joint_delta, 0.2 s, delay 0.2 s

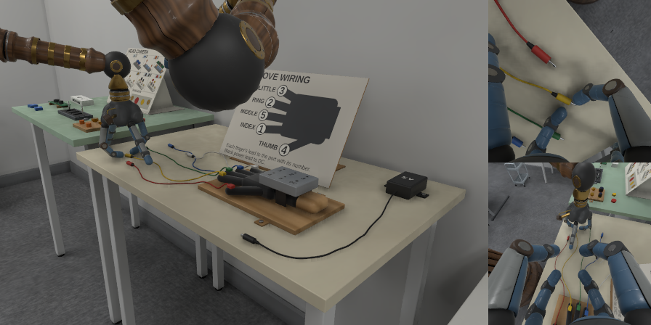R joints 24 38 -56 94 77 -87 79, 625 119 286, -19 73 -66, 81 -26 -53, 56, tips 0 -38 178, 38 0 179, 0 38 179, -38 0 179. L joints 74 52 -105 90 51 -78 25, 594 420 3, 0 0 -100, -100 2 0, 22, tips 0 21 163, 146 0 157, 0 -20 163, -146 0 158. Torso joints 503. Base. Camera 89 -666 373, 65 69 -33, 73 -69 0

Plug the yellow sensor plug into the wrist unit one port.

R500500500500500500500501i500500500m500500500r500500500 L516486508505486488556492t500495500i500500500m500505500r500500500 B500500500
